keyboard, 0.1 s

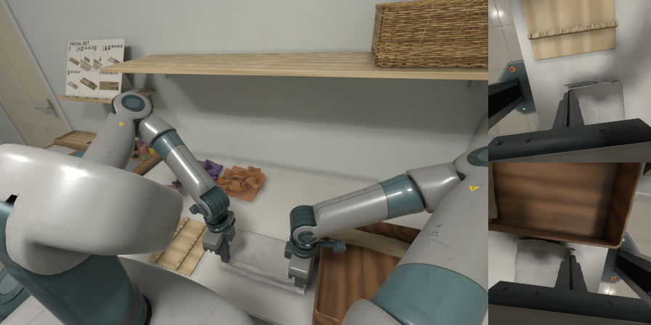R 121 683 381, 2 100 3, -37 4 -93, 3. L -107 684 472, 2 100 3, 37 -4 93, 2. Base. Camera 1533, -4 54 84, 100 7 0

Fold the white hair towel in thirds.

R> s1 z15 L> z15
